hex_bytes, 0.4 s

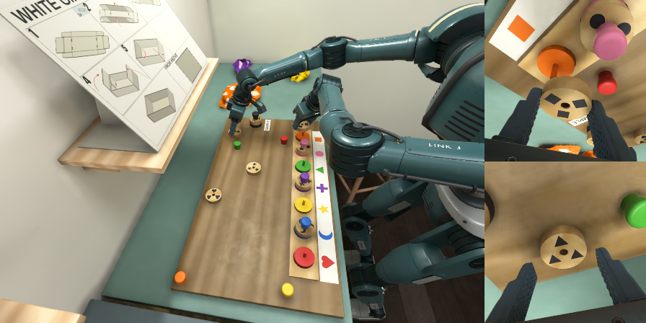R -69 598 761, -28 96 6, -24 -1 -97, 64. L 185 552 696, -16 91 38, -92 0 -39, 50. Base. Camera 658, -5 73 69, 100 6 0

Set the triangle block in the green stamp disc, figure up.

8008008008008008006AE7E77588BC8618028D9A28800800800
